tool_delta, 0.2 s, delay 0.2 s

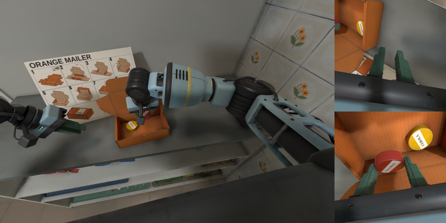R -98 420 364, -8 95 29, -96 1 -28, 50. L -324 392 260, 47 84 27, -81 53 -24, 20. Base. Head -12 48. Camera 507, 0 75 67, 100 0 0

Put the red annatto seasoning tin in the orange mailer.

R507499521500500500488 B500500500
